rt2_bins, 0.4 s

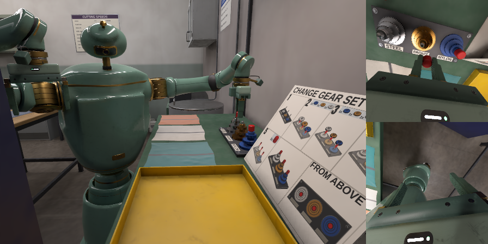R 331 -244 220, 0 0 -100, 0 -100 0, 110. L 482 433 131, 0 -1 -100, 83 -56 0, 23. Base. Camera 1017 -241 322, -79 56 -26, 58 81 -1

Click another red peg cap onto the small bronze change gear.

0 128 128 128 128 128 128 0 125 149 117 129 128 129 222 128 128 128
